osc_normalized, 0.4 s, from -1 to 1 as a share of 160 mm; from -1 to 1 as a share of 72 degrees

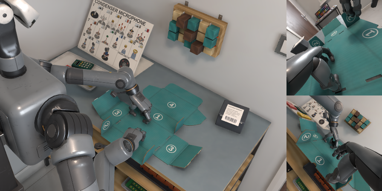R 359 -173 65, 27 11 -96, 89 34 29, 62, tips 17 9 124, 27 86 125, 6 87 125, -16 87 121. L 539 -60 1, 0 0 -100, -20 98 0, 25, tips 17 -18 107, 27 -74 108, 6 -44 75, -13 -40 67. Camera -246 -700 1059, 58 47 -67, 67 -74 7

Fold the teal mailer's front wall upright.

[0.009, 0.063, -0.206, 0.039, -0.102, -0.005, -0.28, 0.000, -0.013, 0.000, 0.000, 0.000, 0.000, 0.000, 0.000, 0.000, 0.000, 0.000, 0.000, 0.002, -0.004, 0.002, 0.000, 0.000, 0.000, 0.46, 0.000, 0.000, 0.000, 0.003, -0.006, 0.004, 0.000, 0.000, 0.000, 0.000, 0.000, 0.000]
